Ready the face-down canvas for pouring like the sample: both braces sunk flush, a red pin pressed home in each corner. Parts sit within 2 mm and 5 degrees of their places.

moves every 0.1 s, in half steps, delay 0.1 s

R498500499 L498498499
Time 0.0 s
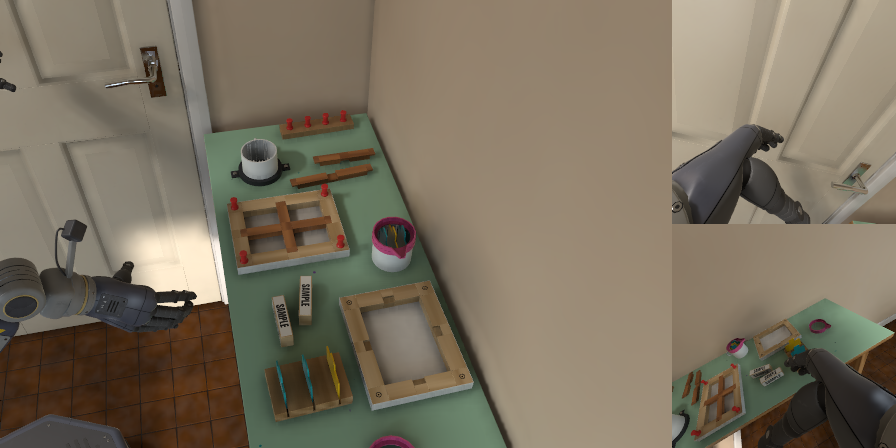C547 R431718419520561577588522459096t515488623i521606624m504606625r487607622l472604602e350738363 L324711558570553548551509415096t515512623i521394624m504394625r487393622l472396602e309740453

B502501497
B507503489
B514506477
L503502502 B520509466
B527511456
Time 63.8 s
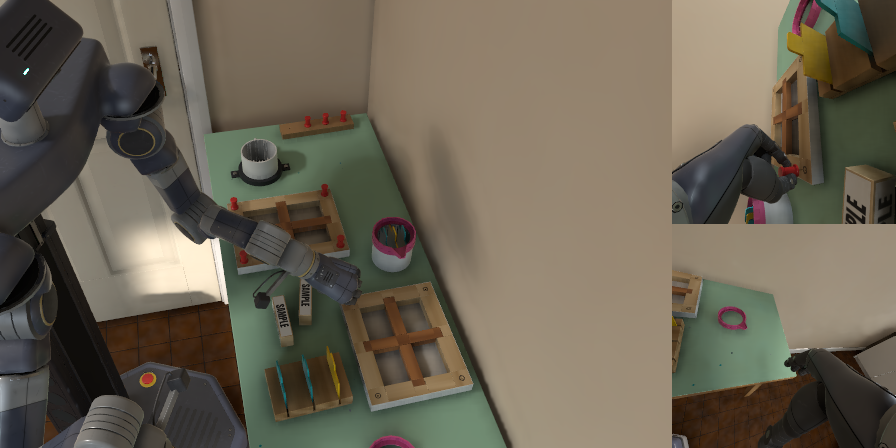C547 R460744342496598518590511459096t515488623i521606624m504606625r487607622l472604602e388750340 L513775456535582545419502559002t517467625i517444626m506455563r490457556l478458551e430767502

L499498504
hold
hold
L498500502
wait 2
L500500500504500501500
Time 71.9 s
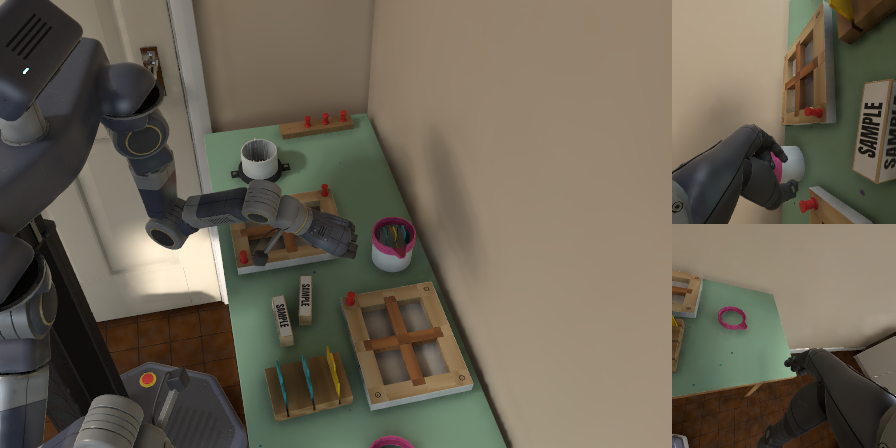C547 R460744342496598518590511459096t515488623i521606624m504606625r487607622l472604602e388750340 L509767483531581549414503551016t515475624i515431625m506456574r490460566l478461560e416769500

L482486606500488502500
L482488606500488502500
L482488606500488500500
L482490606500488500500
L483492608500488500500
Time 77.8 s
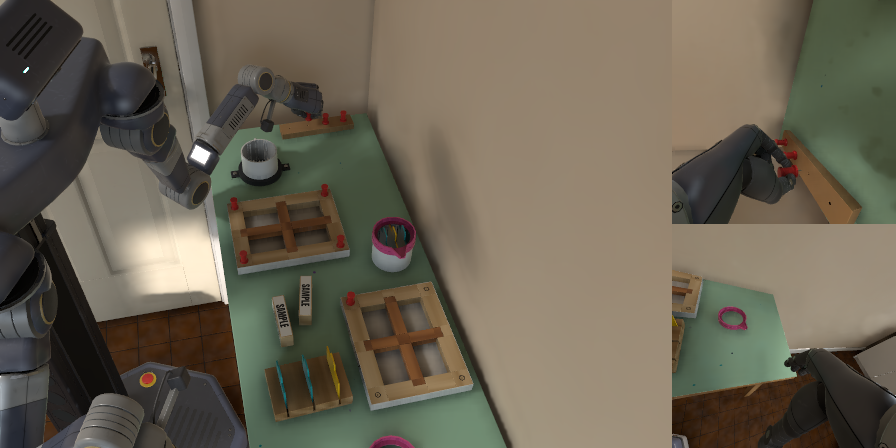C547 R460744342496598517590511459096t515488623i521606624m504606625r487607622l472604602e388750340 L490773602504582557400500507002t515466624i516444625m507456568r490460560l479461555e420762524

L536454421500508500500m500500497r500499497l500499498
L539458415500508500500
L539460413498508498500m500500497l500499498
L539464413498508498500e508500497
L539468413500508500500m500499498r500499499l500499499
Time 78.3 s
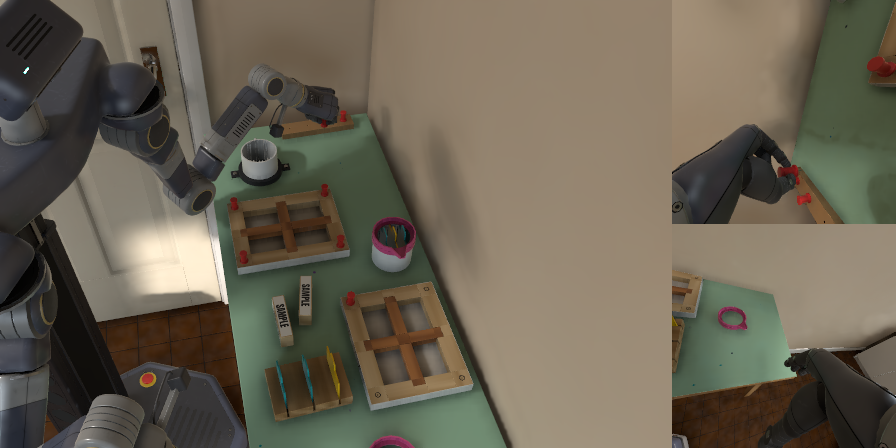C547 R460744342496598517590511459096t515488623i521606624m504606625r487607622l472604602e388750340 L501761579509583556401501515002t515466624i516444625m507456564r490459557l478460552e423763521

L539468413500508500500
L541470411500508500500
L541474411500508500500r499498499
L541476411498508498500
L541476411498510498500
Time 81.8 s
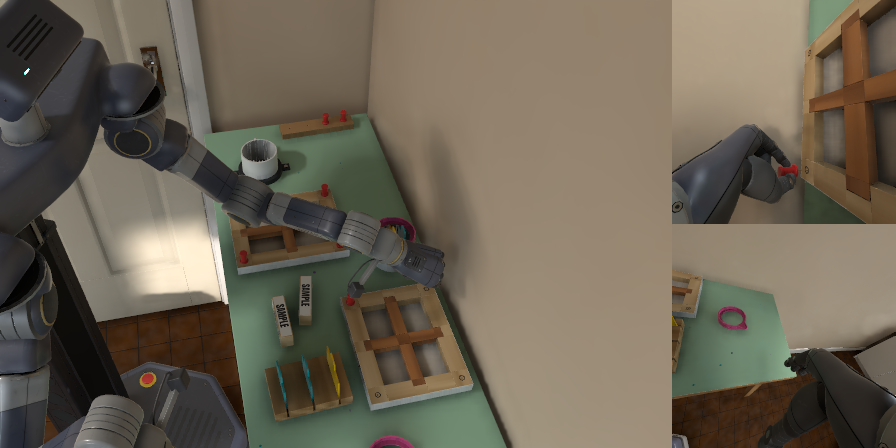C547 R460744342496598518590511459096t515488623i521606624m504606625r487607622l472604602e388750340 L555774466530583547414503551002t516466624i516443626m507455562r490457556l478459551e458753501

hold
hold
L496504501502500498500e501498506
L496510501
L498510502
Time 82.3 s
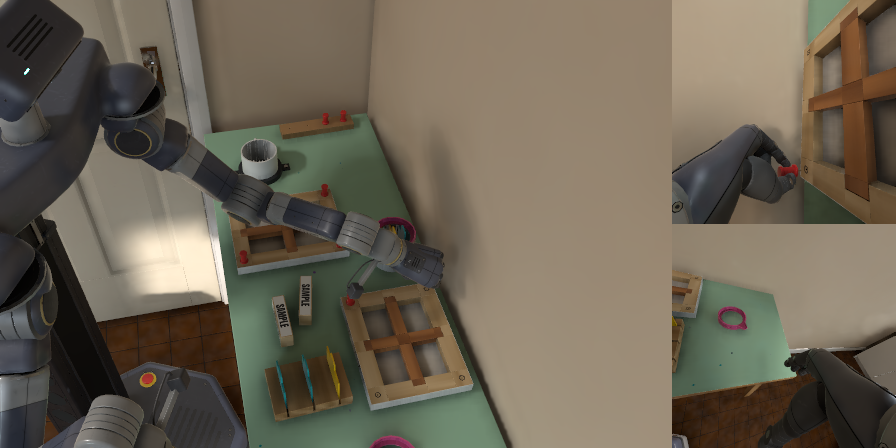C547 R460744342496598518590511459096t515488623i521606624m504606625r487607622l472604602e388750340 L554775466531582548414503551002t516466624i516443626m507455562r490457556l478459551e458753502

L498508502
L498506502
L500504502
L500504502
L498506502
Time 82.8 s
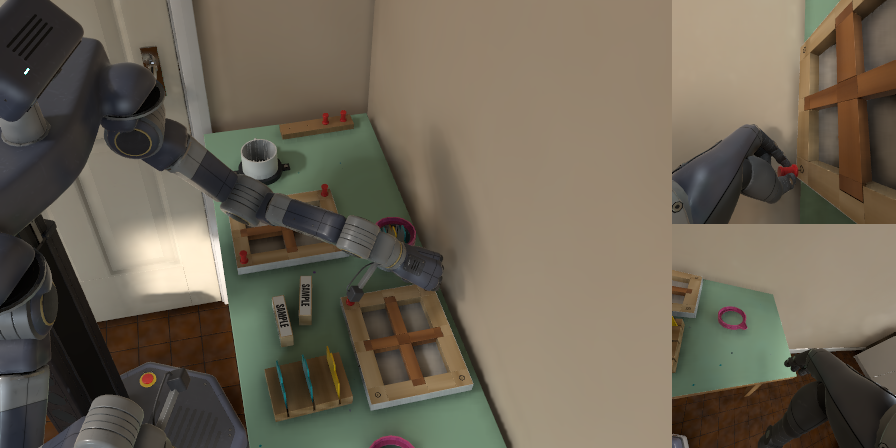C547 R460744342496598518590511459096t515488623i521606624m504606625r487607622l472604602e388750340 L555777466531582548414503551002t516466624i516443626m507455562r490457556l478459551e457753502

hold
hold
hold
L498510500t502486495i503516494
L496518501500500502500t502485494i503517493
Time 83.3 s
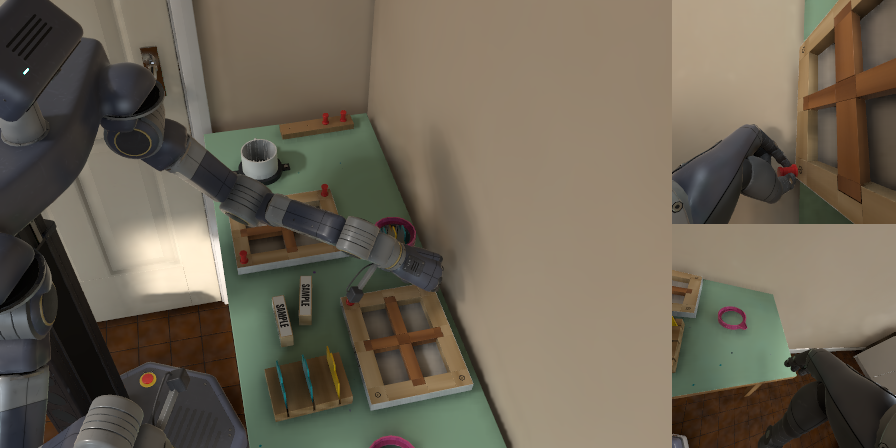C547 R460744342496598518590511459096t515488623i521606624m504606625r487607622l472604602e388750340 L555777466531582548414503551002t515466624i516443626m507455562r490457556l478459551e457753502

L496524503t502483494i503518493
L497526505501500504500
L495532505
L495540507499498506500t505484495
L493544509499498508500t505485495
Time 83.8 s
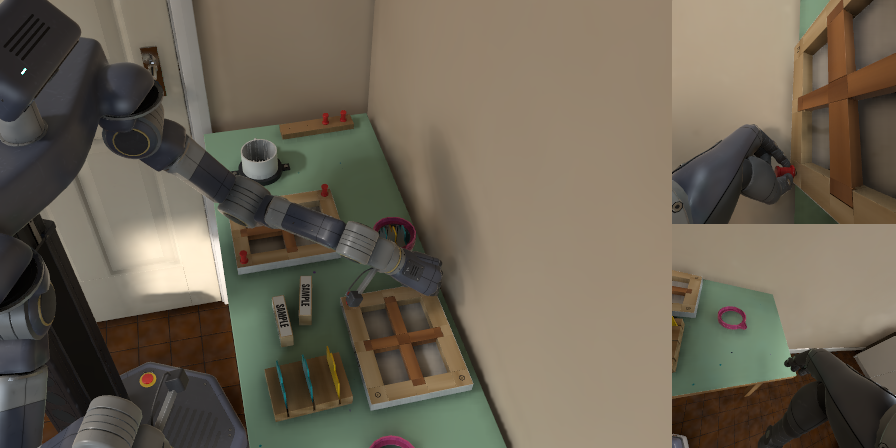C547 R460744342496598518590511459096t515488623i521606624m504606625r487607622l472604602e388750340 L554780465531582548414503551000t511464623i516443626m507455562r490457556l478459551e457754502

L494544511499498508500
L494546511
hold
hold
L495532509501498508500
L497518509501500504500
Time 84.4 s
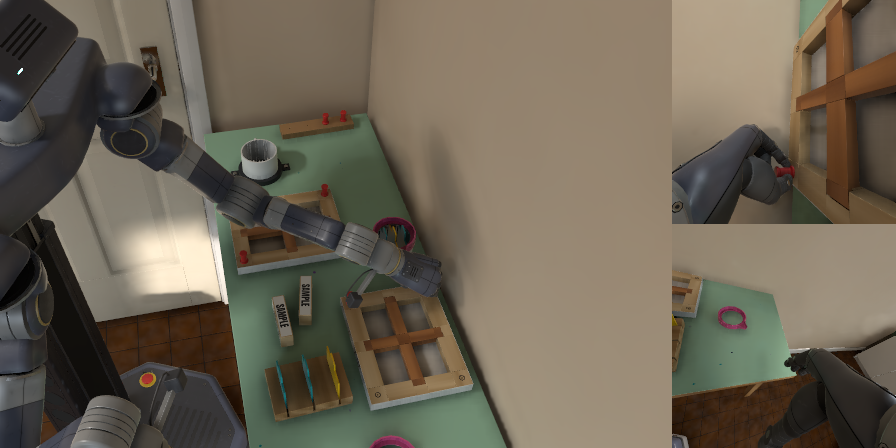C547 R459744342497598518590511459096t515488623i521606624m504606625r487607622l472604602e388750340 L554781465531582548414504551001t511465623i516443625m507455562r490457556l478459551e456754501

L499504506500500502500
L499492506
L499492506500500500500
L497492505
hold
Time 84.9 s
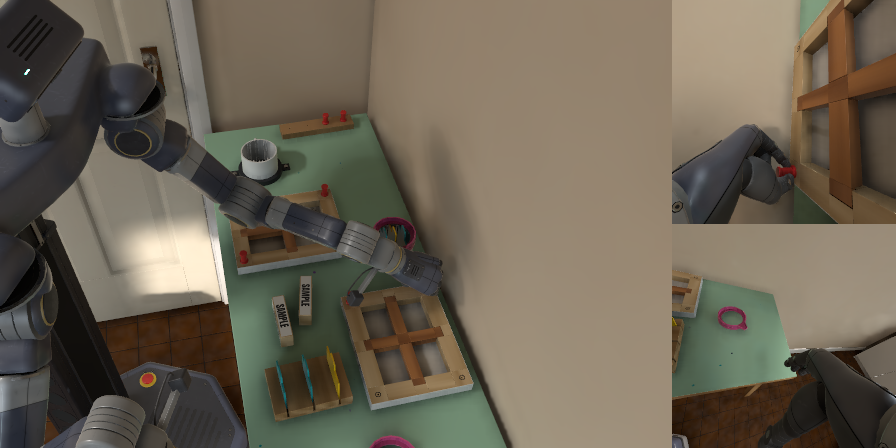C547 R461745342496598518590511459096t515488623i521606624m504606625r487607622l472604602e388750340 L555780466531582548414503551001t513465624i516444626m507455562r490457556l478459551e456754502

hold
Lt502483495
hold
L500500500t502485495i503516494
L498504500t502486495i503515494
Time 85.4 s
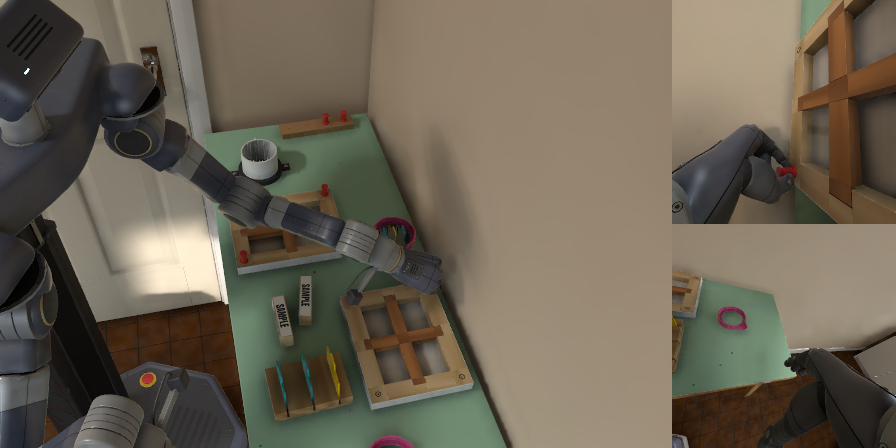C547 R460744342496598517590511459096t515488623i521606624m504606625r487607622l472604602e388750340 L554780466531582548414503551001t513465624i516444626m507455562r490457556l478459551e456754502

L498504502t501492498i501509497
Lt500499500i499502500
Lt500501500i499499500
Lt501502500i500498500
L498502502t501503500i500497499
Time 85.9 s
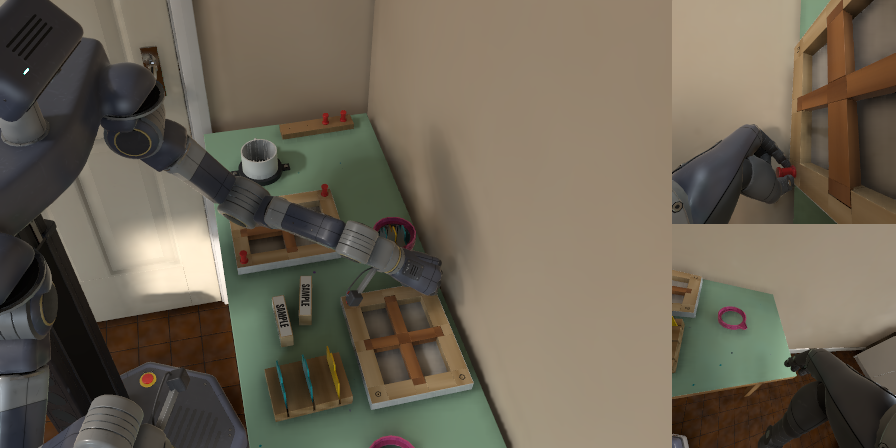C547 R460744342496598518590511459096t515488623i521606624m504606625r487607622l472604602e388750340 L554780466531582548414503551003t512467624i516442626m507455562r490457556l478459551e456754502

Lt501506500i499493499m500500502r500501501l500501501
Lt501506500i499491499m500503504r500501502l500501504
Lt501503500i499494500m500501505r500502506l500501503
Lt502501500m500501508r500501504l501501506
Lr500501507l501501504
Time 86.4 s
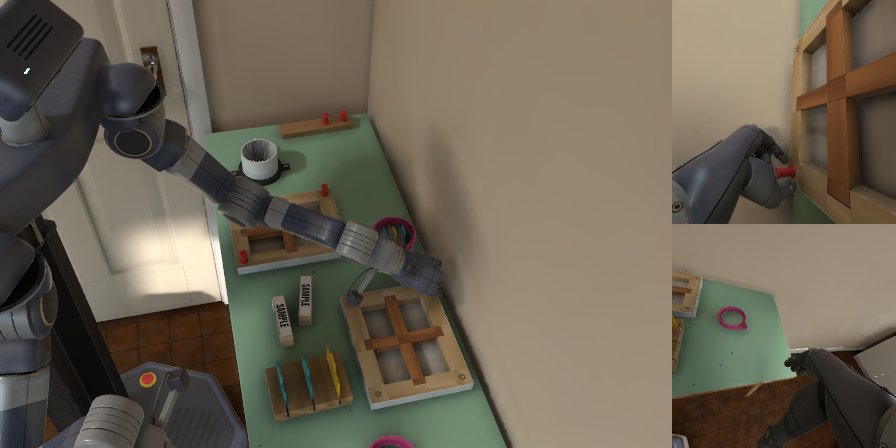C547 R460744342496598518590511459096t515488623i521606624m504606625r487607622l472604602e388750340 L554780466531582548414503551013t513473624i515434625m507457566r490458558l478460554e456754502

L498490502i500501500m499500505r500501505l501501504
L498472502r500501503
L497450505500498500500t500502500i500499500m500500502r500500502
L492430515500496500500m500500502r500500501
L487422532500494500500
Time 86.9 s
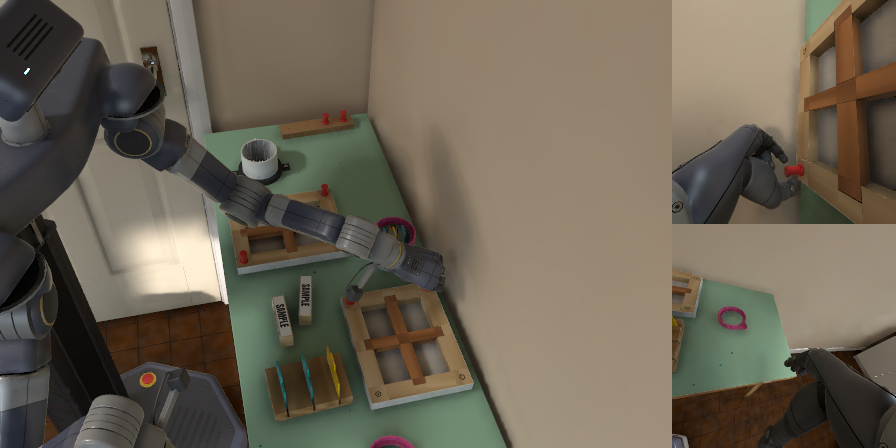C547 R460744342496598518590511459096t515488623i521606624m504606625r487607622l472604602e388750340 L554775466531582548414503550014t515473624i515433625m506457573r490460565l479461559e457753502

L479428558500490500500
L470438578500490502500e495498533
L466452590500490502500
L464464595500490500500
L463476597500490500500
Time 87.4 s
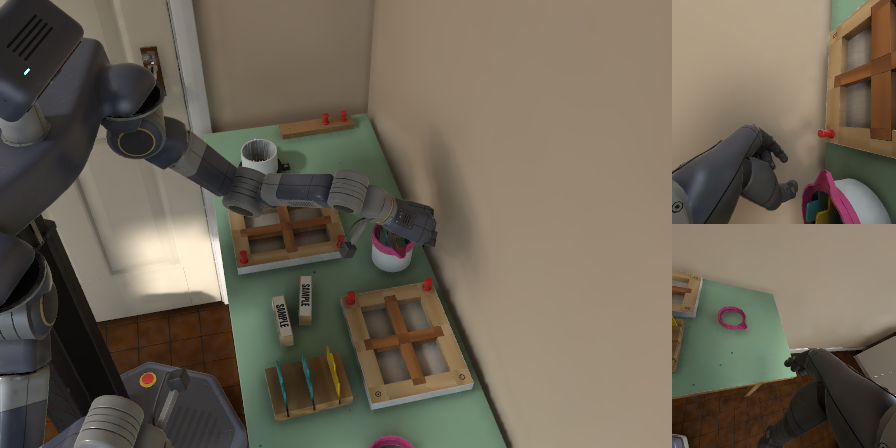C547 R460744342496598518590511459096t515488623i521606624m504606625r487607622l472604602e388750340 L548757483527582550410503543016t515475624i515432625m506457574r490460566l479461559e457752508

L461482599502492502500
L461486601500492502500
L461492601500490502500
L461496601500490502500
L461498599500490500500
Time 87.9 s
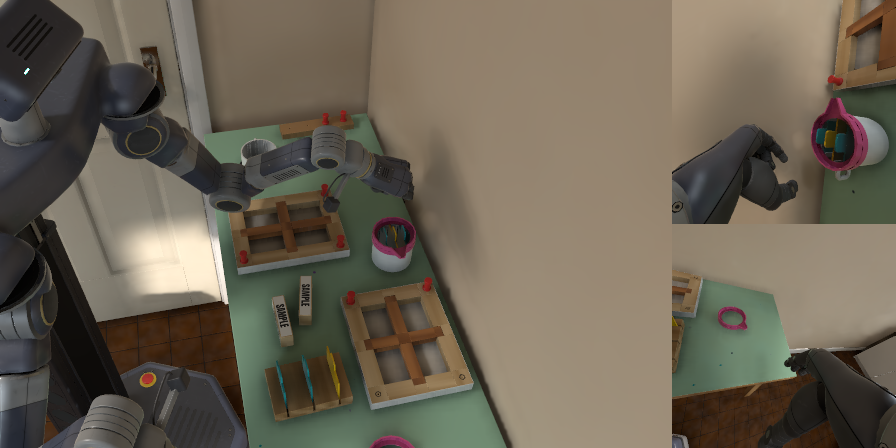C547 R460744342496598518590511459096t515488623i521606624m504606625r487607622l472604602e388750340 L537752510522582552407502536016t515475624i515432625m506457574r490460566l479461559e446757516

L461500599500490500500e463508522
L461502599502490500500
L461506601500490502500
L461506599500490502500
L463508599500492500500
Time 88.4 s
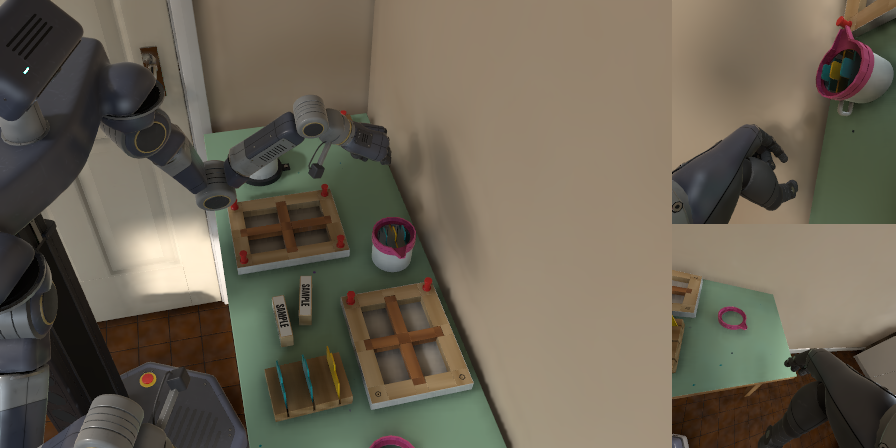C547 R460744342496598517590511459096t515488623i521606624m504606625r487607622l472604602e388750340 L527753538517582554404502527016t515475624i515432625m506457574r490460566l479461559e436760520

L463512599500492500500
L461514599500490500500
L461514599500490500500
L461516599500490502500
L463518599502490500500
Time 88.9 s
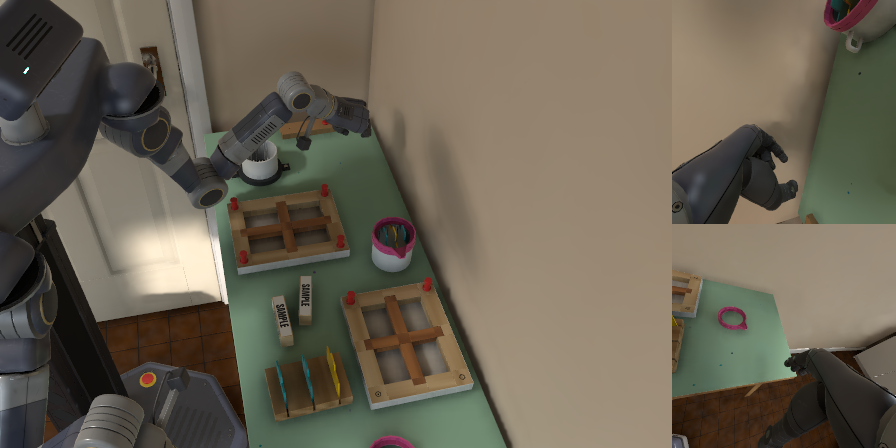C547 R460744342496598517590511459096t515488623i521606624m504606625r487607622l472604602e388750340 L515757568511583555402501518016t515475624i515432625m506457574r490460566l479461559e429760524

L463522597502492500500
L462524595500492500500e486492525
L462526595500490500500
L462530593500490500500
L465536587500492500500
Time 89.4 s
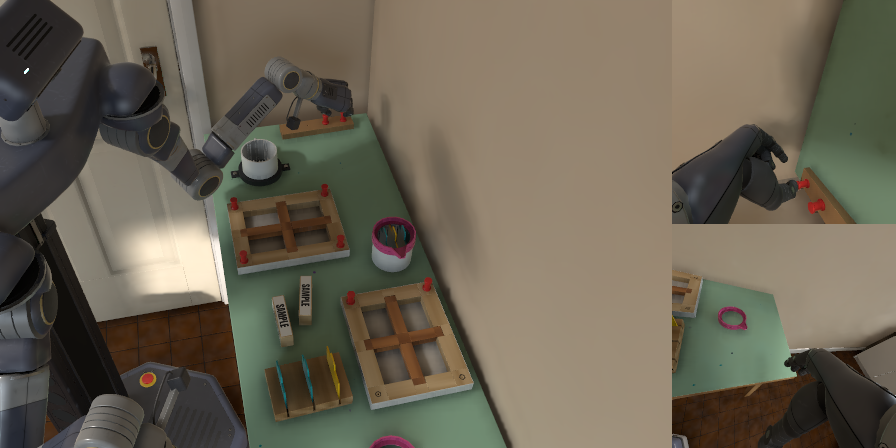C547 R460744342496598517590511459096t515488623i521606624m504606625r487607622l472604602e388750340 L506763593506583556400501510016t515475624i515432625m506457574r490460566l479461559e426759529

L471538573502492500500
L483536543
L491528520500498500500
L495516505
hold
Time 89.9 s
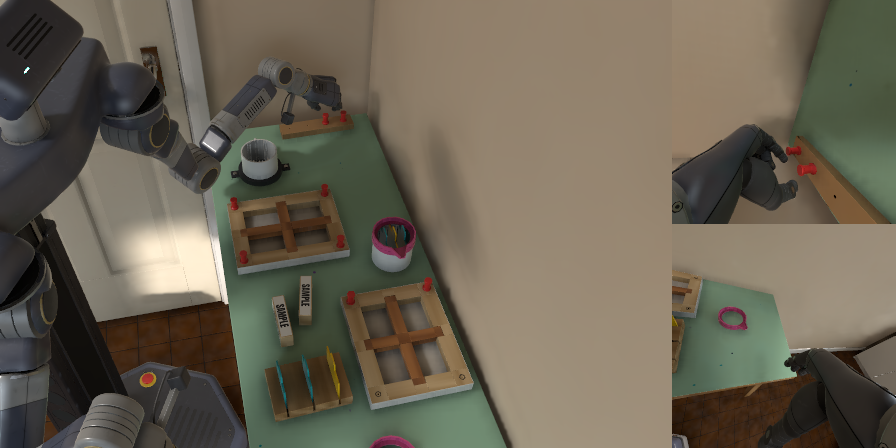C547 R460744342496598517590511459096t515488623i521606624m504606625r487607622l472604602e388750340 L500773609503583556400501504016t515475624i515432625m506457574r490460566l479461559e425757532

hold
hold
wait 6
L500498498
hold
L498500498
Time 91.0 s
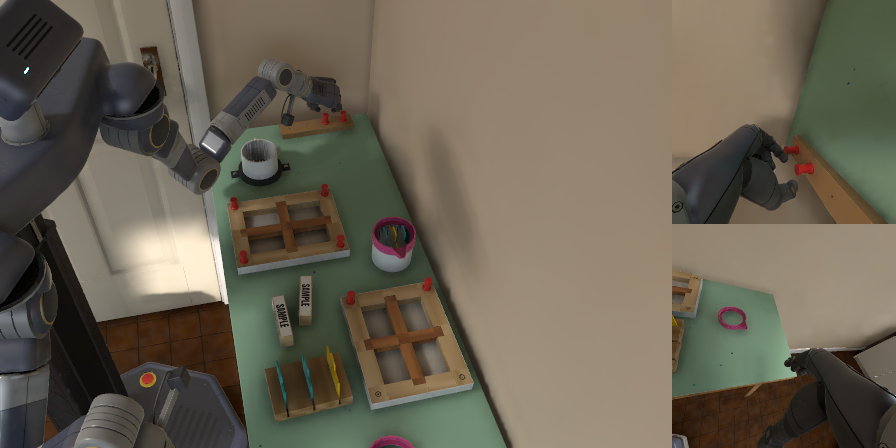C547 R460744342496598517590511459096t515488623i521606624m504606625r487607622l472604602e388750340 L500773609503583556400501504016t515475624i515432625m506457574r490460566l479461559e425758531

hold
hold
L498510500
L500526502502500502500
L500534500
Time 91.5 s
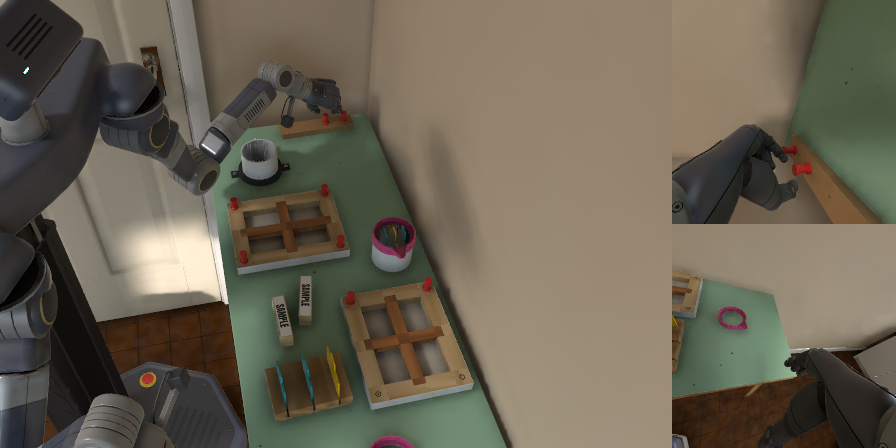C547 R460744342496598517590511459096t515488623i521606624m504606625r487607622l472604602e388750340 L500776609503583556400500504016t515475624i515432625m506457574r490460566l479461559e425758531

L500532500500500500500
L498520500
hold
hold
Lt500497500i500503500
Lt500495500i500505500
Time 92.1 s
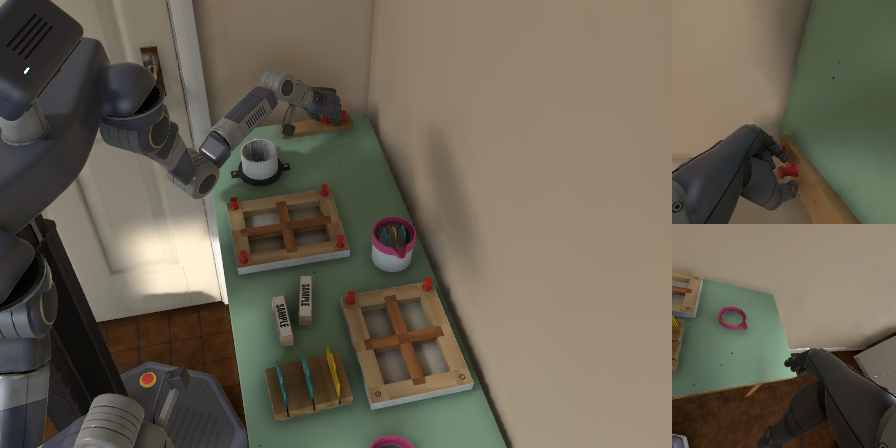C547 R460744342496598517590511459096t515488623i521606624m504606625r487607622l472604602e388750340 L500781609502582557400500504016t515475624i515432625m506457574r490460566l479461559e424759529

Li500505500
Lt500496500i500505500
Lt500496500i500505500
Li500505500
Lt500496500i501506500
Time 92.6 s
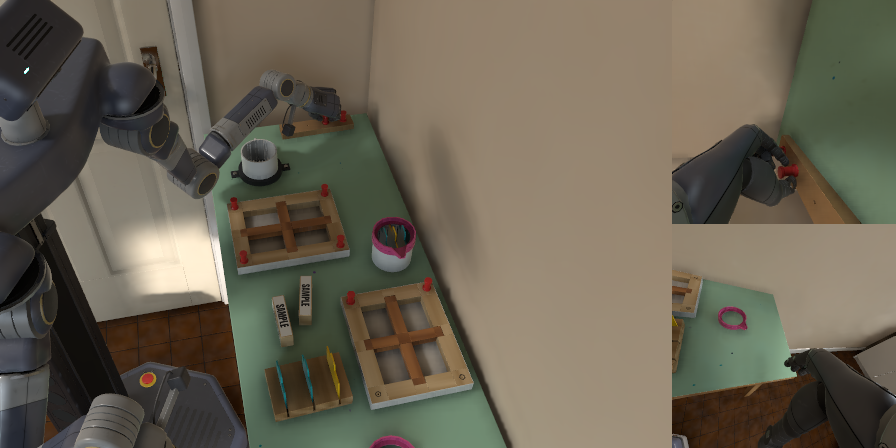C547 R460744342496598517590511459096t515488623i521606624m504606625r487607622l472604602e388750340 L500781609502582557400500504006t515469624i515438626m506457574r490460566l479461559e424759529

Lt500496500i501506500
Lt501500500i500502500
Lt501495499i501505498m500500499r500500499
Lt501491497i501509496m500500497r500500497l500499498
Lt501488496i502511496l501500497
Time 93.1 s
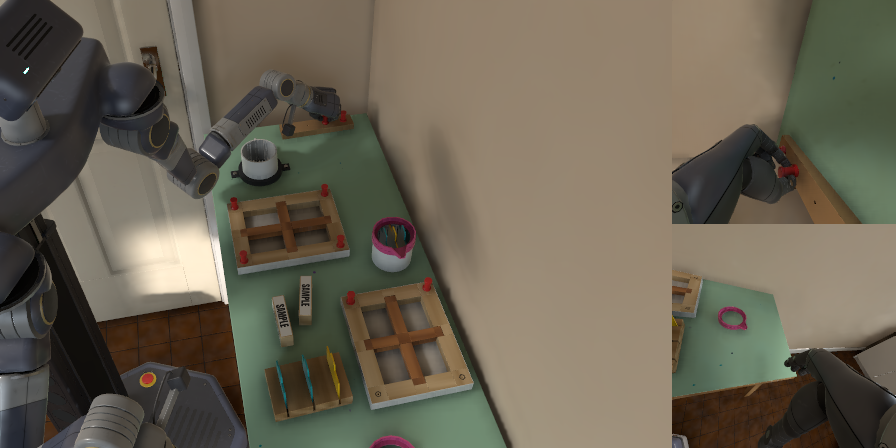C547 R460744342496598517590511459096t515488623i521606624m504606625r487607622l472604602e388750340 L500781609502582557400500504003t515468625i516443626m506457574r490460566l479461559e424759529

Lm500500497r500500497l501499497
L498482498t501488496i502511496m500500497r500500497l501499498
L499462496m500500497l501500498
L502452475m500500497r500500497l500500498
L505454443500502500500
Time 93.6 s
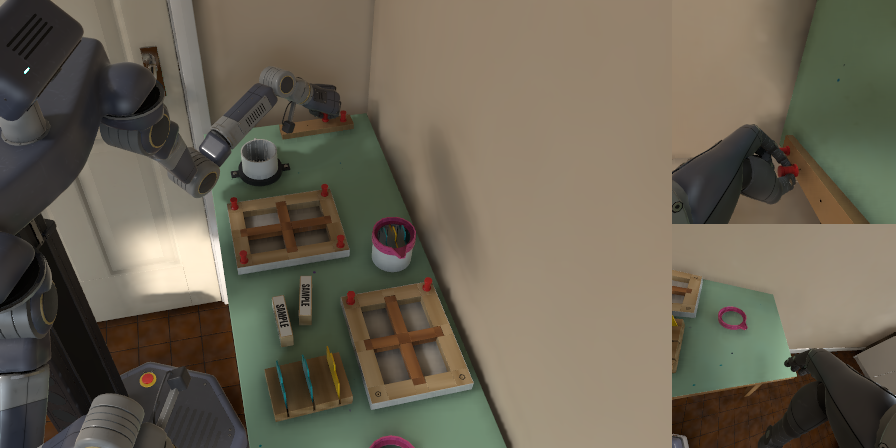C547 R460744342496598517590511459096t515488623i521606624m504606625r487607622l472604602e388750340 L500777609502582557400500504001t515466624i516443625m506456569r490460561l479460555e425759530

L507462416500506500500t502489497m500500497r500499497l500500498
L509466403500506500500
L510470399500504500500m500500497r500499498l500499498
L512474397500504500500e491514467
L512478397498506500500m500499497r500499498
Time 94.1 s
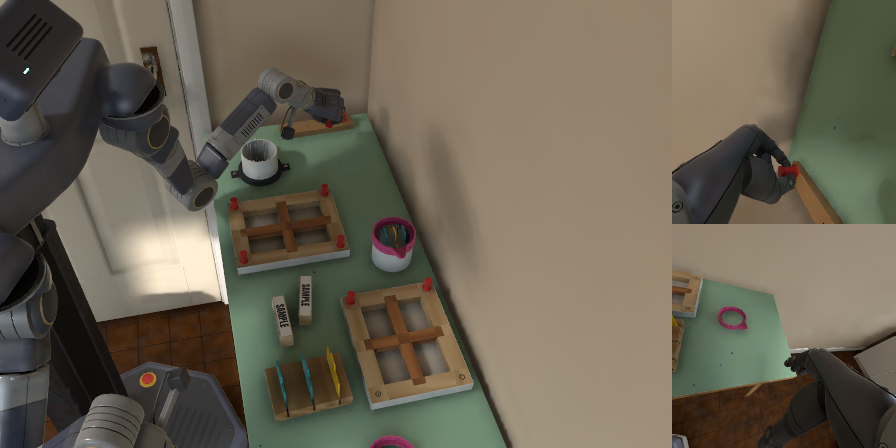C547 R460744342496598517590511459096t515488623i521606624m504606625r487607622l472604602e388750340 L503767583505582557400500508001t515466624i516443625m506456565r490459558l478460552e423764520

L510480397498506500500
L510482395500506500500
L512482395500506500500t502488496r499498499l500499499
L512484395
L512486397498504500500
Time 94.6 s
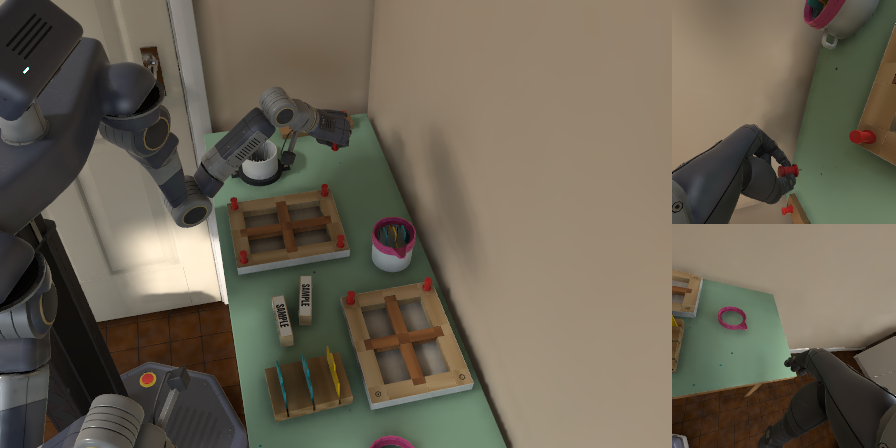C547 R460744342496598517590511459096t515488623i521606624m504606625r487607622l472604602e388750340 L507762557508582557401500513002t515466624i516443625m506455563r490458556l478459551e422766513

L512486397498506498500
L510488397500506498500
L510490395500506500500e512500498
L512490395500506500500
L512490397500506500500
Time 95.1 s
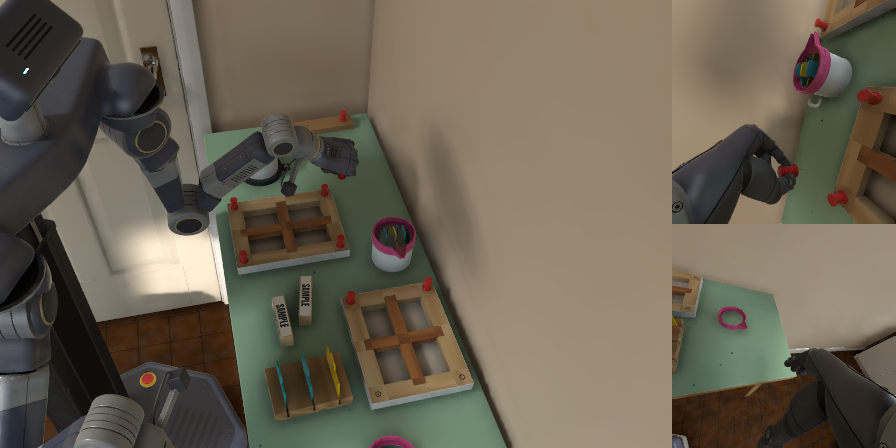C547 R460744342496598517590511459096t515488623i521606624m504606625r487607622l472604602e388750340 L510758528511582556402501518002t515466624i516443625m506455563r489457555l478458551e423767509

L512492395498506500500
L512492395498504500500
L512494397500504500500
L512496397500506500500
L510498395498506500500
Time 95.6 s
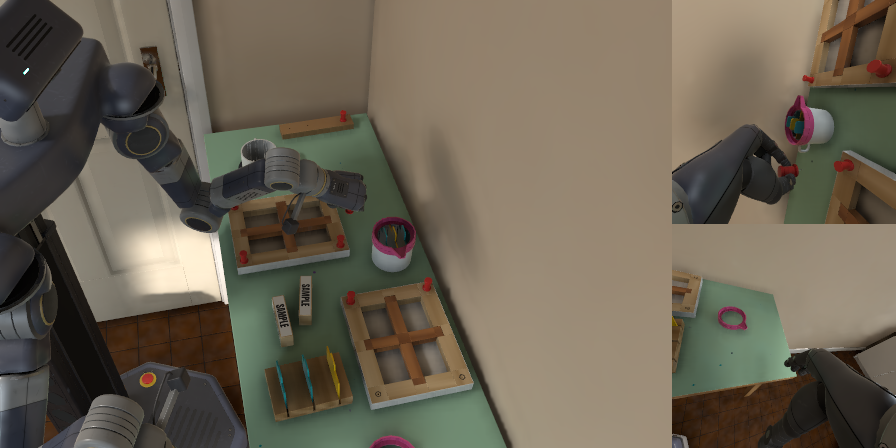C547 R460744342496598517590511459096t515488623i521606624m504606625r487607622l472604602e388750340 L514756499514582555403501523002t515466624i516443625m506455563r489457555l478458551e434765508

L510498395498506500500e558478483
L512498395500506498500e559474476
L512500397500506498500
L510502397498506500500
L510504397498506500500
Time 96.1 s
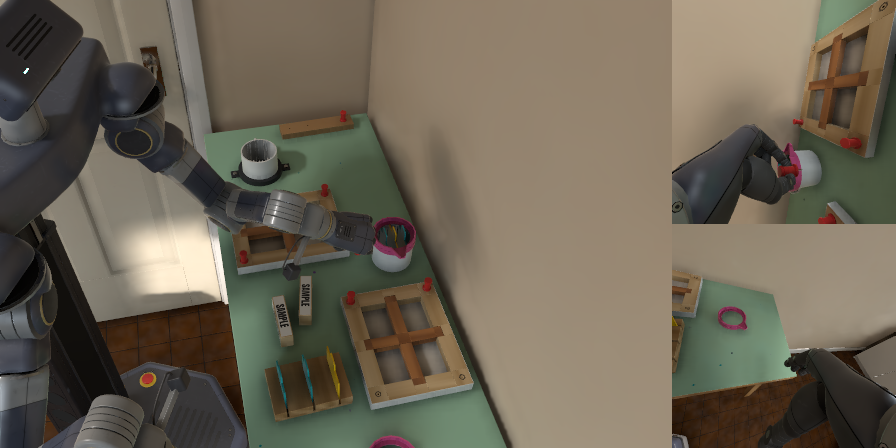C547 R460744342496598517590511459096t515488623i521606624m504606625r487607622l472604602e388750340 L518756469517582555404502528002t515466624i516443625m506455563r489457555l478458551e449758501

L512506397500506498500
L512508397500506498500
L512510397498506500500
L510514397498506500500
L510518399498506498500
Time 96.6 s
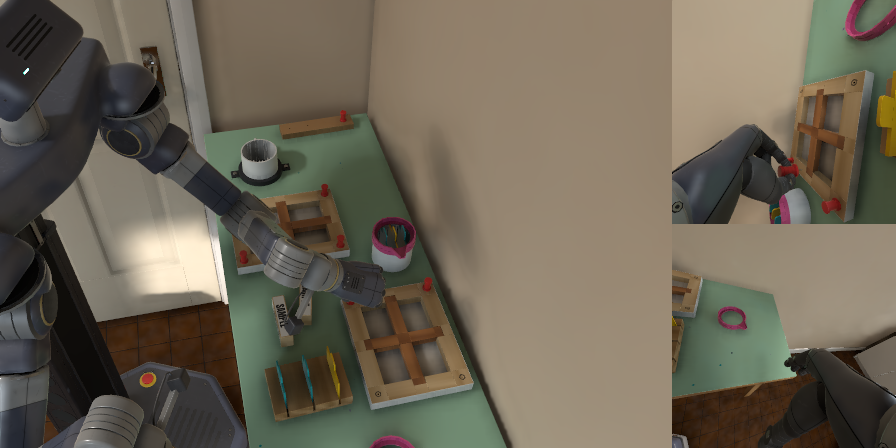C547 R460744342496598517590511459096t515488623i521606624m504606625r487607622l472604602e388750340 L521758440520582554406501533002t515466624i516443625m506455563r489457555l478458551e460751486

L511524401498506498500e517466439
L511530403498506500500e512464437
L510540409498506498500e502470437
L508548420498506498500
L506546446
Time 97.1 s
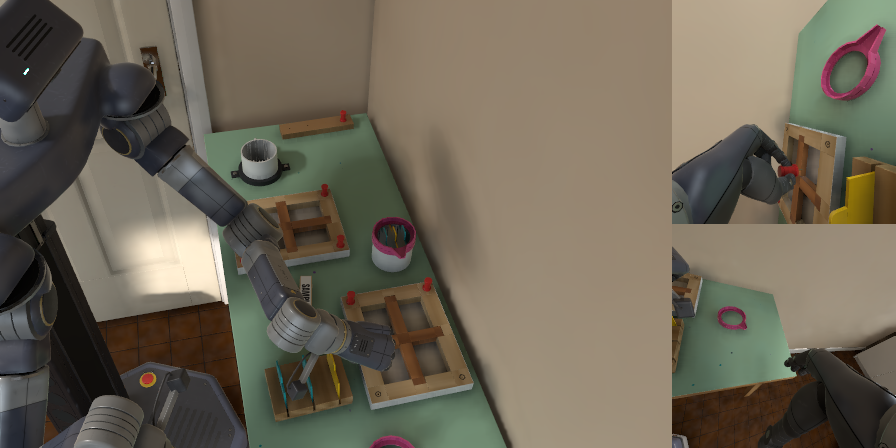C547 R460745342496598517590511459096t515488623i521606624m504606625r487607622l472604602e388750340 L525766412523582552407502537002t515466624i516443625m506455563r489457555l478458551e464741467

L502538473
L501524494
L500510502500502500500
hold
L498500502
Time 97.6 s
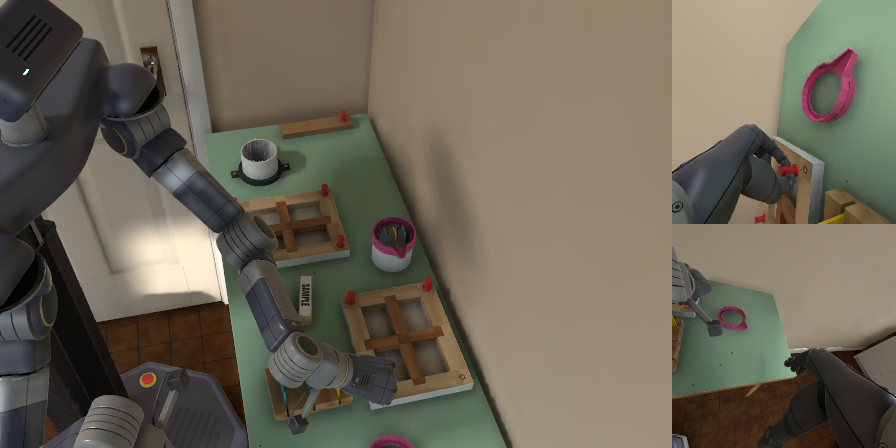C547 R460744342496598518590511459096t515488623i521606624m504606625r487607622l472604602e388750340 L526775403524582552408502539002t515466624i516443625m506455563r489457555l478458551e462739461

hold
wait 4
L499498506
hold
hold
hold
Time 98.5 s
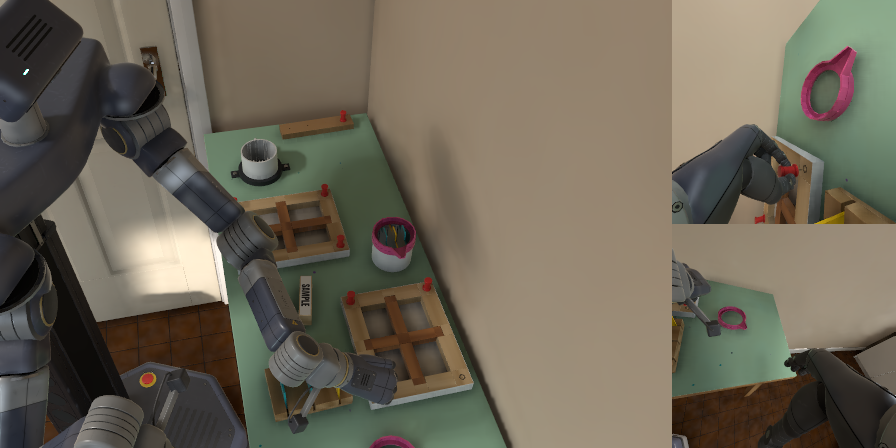C547 R460744342496598518590511459096t515488623i521606624m504606625r487607622l472604602e388750340 L526775404524582552408502539002t515466624i516443625m506455563r489457555l478458551e462740462

L498498502497500496500
L496500503
L496502503
L498504502500500498500
L499506504
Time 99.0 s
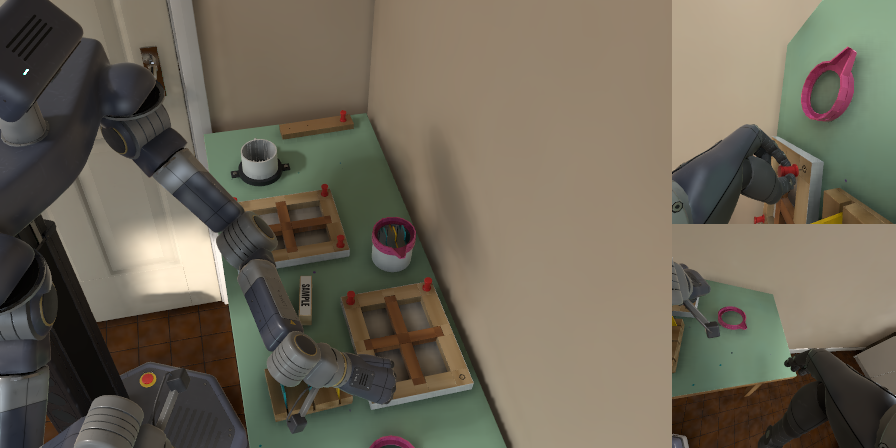C547 R460744342496598518590511459096t515488623i521606624m504606625r487607622l472604602e388750340 L526776404525582551408504539002t515466624i516443625m506455563r489457555l478458551e462741462

L501506504
L501506504
L498506502
Lt503488497
hold
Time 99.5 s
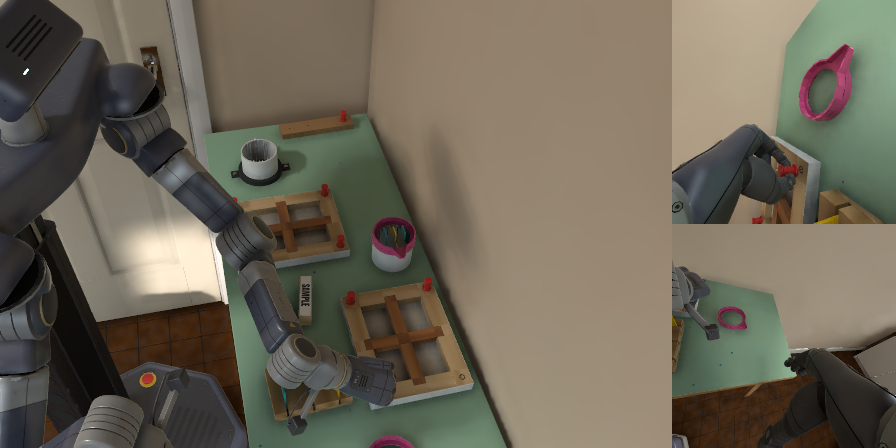C547 R460744342496598518590511459096t515488623i521606624m504606625r487607622l472604602e388750340 L526777404526582551408505539002t515466624i516443625m506455563r489457555l478458551e462741463

hold
L496508503t504484495i502515495
L496516501500500502500t504483494i503516494
L494522503t504483494i503516494
L495528507501500504500
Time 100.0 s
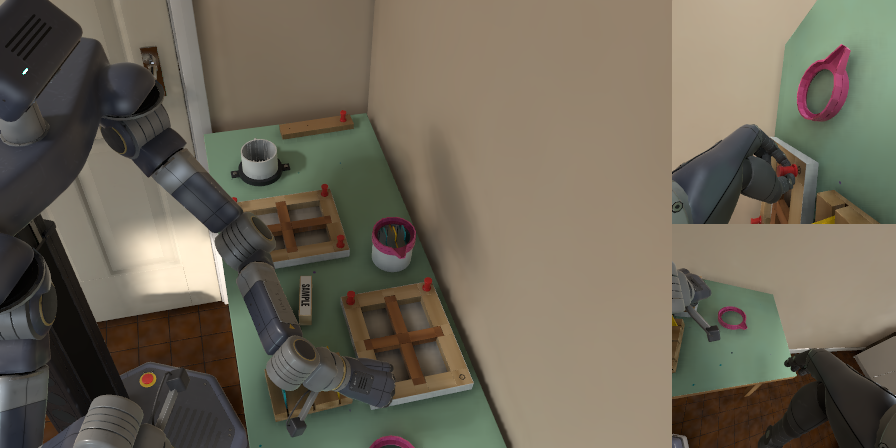C547 R460744342496598518590511459096t515488623i521606624m504606625r487607622l472604602e388750340 L526779403526582551408504539001t515465624i517443626m506455563r489457555l478458551e461741462

L495532507
L495536509501498506500
L494542511t505485495i503518493
L494546513501498508500
L494544515
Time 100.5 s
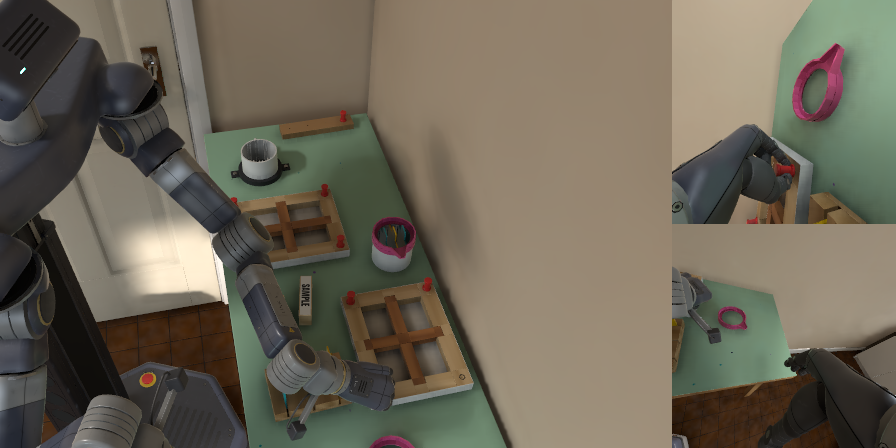C547 R460744342496598518590511459096t515488623i521606624m504606625r487607622l472604602e388750340 L526781403526582551408505539000t510463623i516442626m506455563r489457555l478458551e461741461

hold
hold
L496528511503500506500
L495516509503500504500
L497502507500500502500
L497492505
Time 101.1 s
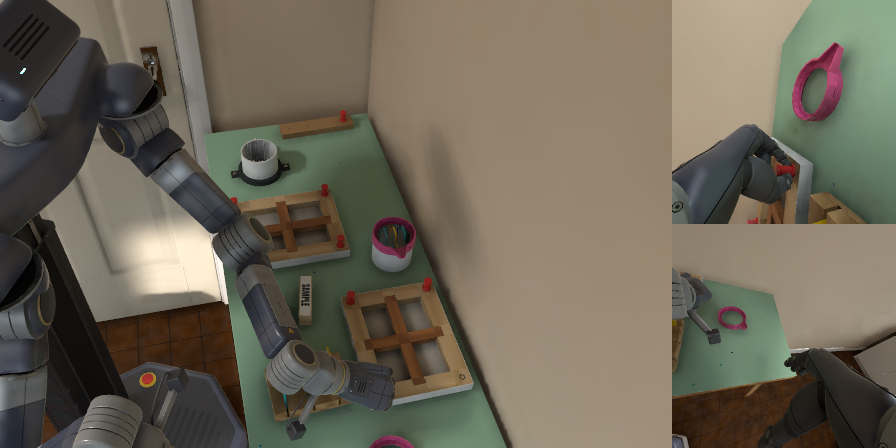C547 R460745342496598518590511459096t515488623i521606624m504606625r487607622l472604602e388750340 L526781403526582551408505540000t511463623i517442626m506455563r489457555l478458551e461742462

L496490503
hold
Lt503485495
hold
hold
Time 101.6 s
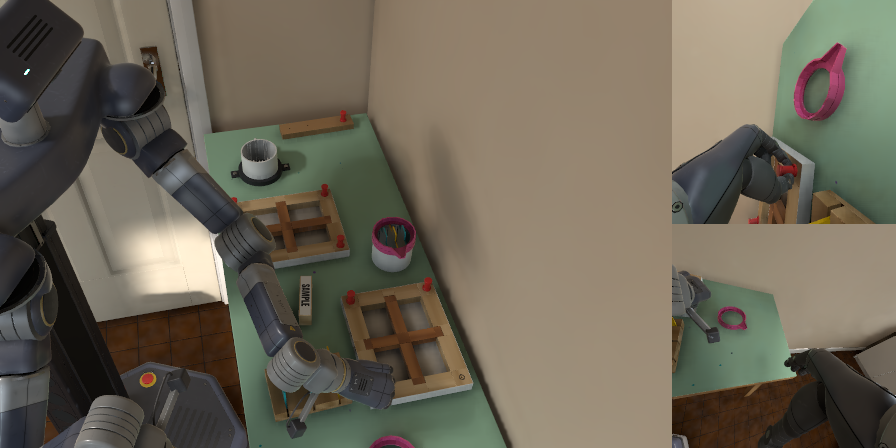C547 R460744342496598518590511459096t515488623i521606624m504606625r487607622l472604602e388750340 L525779404525582551408504540000t513464624i518443626m506455563r489457555l478458551e461742462

L498498502
Lt502486496i500516494
L498502502t502487496i500515494
L498504502t502492498i501509497
Lt501498500i502501500
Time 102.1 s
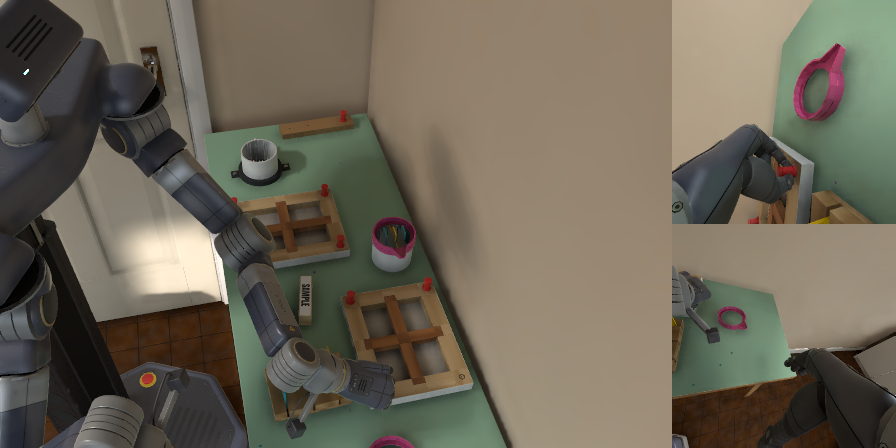C547 R460744342496598518590511459096t515488623i521606624m504606625r487607622l472604602e388750340 L525780403525582551408504540001t512465624i516443626m506455563r489457555l478458551e461742462

L498500502t501500500i502499500
Lt501502500i501497500
Lt501503499i501496499
Lt501506500i500492500m500500502r500501501l500501501
Lt501506500i498493500m500501506r500501502
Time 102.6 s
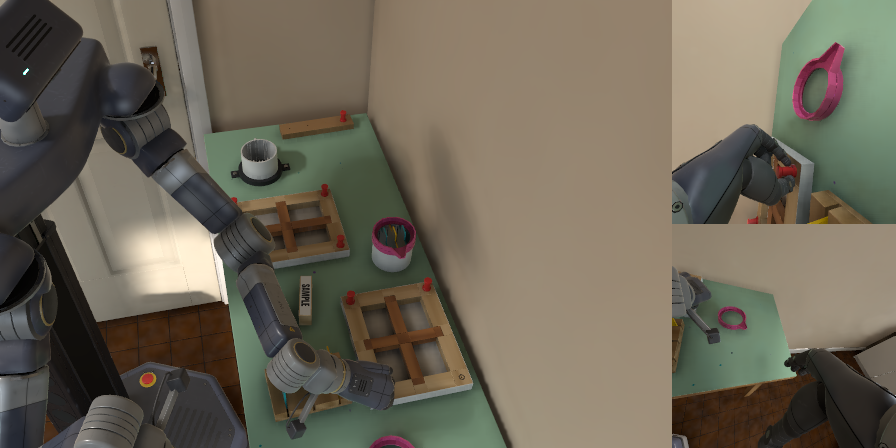C547 R460744342496598518590511459096t515488623i521606624m504606625r487607622l472604602e388750340 L525780403525582551408504540006t513468624i518439625m506455563r490457555l478458551e461742462

Lt501503500m500502507r500502506l501502505
L499490504t501501500i498499500m500501507r500501504l501501503
L499472504m500500505r500501507l501501506
L498454512t501502501i499499500r500501505
L496444539500498500500m500500502l501501504
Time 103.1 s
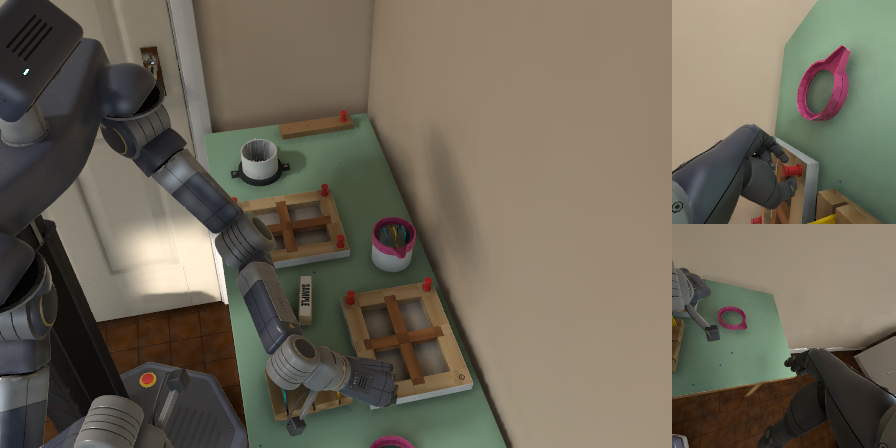C547 R460744342496598518590511459096t515488623i521606624m504606625r487607622l472604602e388750340 L525776404526582551408504540013t514473624i516433626m506457572r490459563l478460557e461741462

L495444570500496500500m500500502r500500502e514514550
L494450590500496500500r500500501
L494460600
L492468604500496500500
L493472606502496502500
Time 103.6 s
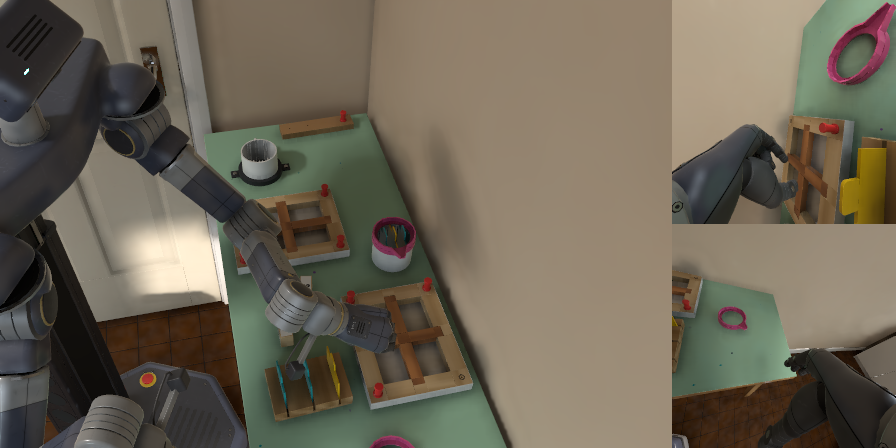C547 R460744342496598518590511459096t515488623i521606624m504606625r487607622l472604602e388750340 L524763425525583551407505538015t515475625i515432626m506457574r490460566l479461559e463746476

L493478606502496502500
L493482606
L491484609500496500500e473524561
L491486609500494502500
L493490608
